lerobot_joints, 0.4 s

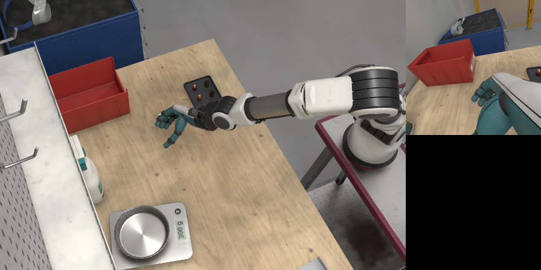R joints -23 32 -50 115 41 1 63, 884 -335 105, 73 8 -68, -11 -97 -22, 71, tips 15 4 125, 21 90 125, 4 89 125, -12 90 122. Camera 1106 343 1300, -23 -45 -86, -91 41 3
{"j1.pos": -22.6, "j2.pos": 31.5, "j3.pos": -49.9, "j4.pos": 114.9, "j5.pos": 40.9, "j6.pos": 1.0, "j7.pos": 62.8, "grip.pos": 74, "thumb_x.pos": 15.1, "thumb_y.pos": 3.9, "thumb_z.pos": 124.6, "index_x.pos": 21.0, "index_y.pos": 89.7, "index_z.pos": 125.1, "middle_x.pos": 4.0, "middle_y.pos": 89.4, "middle_z.pos": 125.3, "ring_x.pos": -12.2, "ring_y.pos": 89.9, "ring_z.pos": 121.8}

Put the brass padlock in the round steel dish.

{"j1.pos": -14.5, "j2.pos": 30.0, "j3.pos": -44.7, "j4.pos": 123.9, "j5.pos": 36.8, "j6.pos": -16.3, "j7.pos": 63.1, "grip.pos": 73, "thumb_x.pos": 15.2, "thumb_y.pos": 4.0, "thumb_z.pos": 124.7, "index_x.pos": 20.5, "index_y.pos": 89.0, "index_z.pos": 125.9, "middle_x.pos": 4.0, "middle_y.pos": 89.8, "middle_z.pos": 125.6, "ring_x.pos": -12.5, "ring_y.pos": 89.3, "ring_z.pos": 121.6}
